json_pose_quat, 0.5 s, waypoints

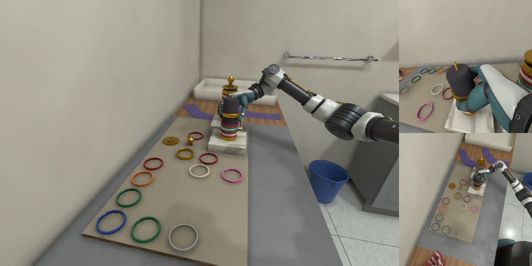R 550 -564 143, 22 75 -63, 97 -20 10, 58, tips 15 12 124, 24 86 126, 6 83 126, -10 40 62, -22 40 56. Base. Camera 577 180 438, 11 -88 -45, -99 -14 2
{"arm": {"position": [0.550, -0.564, 0.143], "rotation": [0.235, -0.685, -0.588, -0.362], "gripper": 0.058, "thumb": [0.015, 0.012, 0.124], "index": [0.024, 0.086, 0.126], "middle": [0.006, 0.083, 0.126], "ring": [-0.010, 0.040, 0.062], "little": [-0.022, 0.040, 0.056]}, "base": [0.000, 0.000, 0.000]}

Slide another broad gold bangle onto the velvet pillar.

{"arm": {"position": [0.550, -0.564, 0.144], "gripper": 0.071, "thumb": [0.015, 0.003, 0.124], "index": [0.024, 0.094, 0.126], "middle": [0.006, 0.091, 0.126], "little": [-0.021, 0.040, 0.056]}}
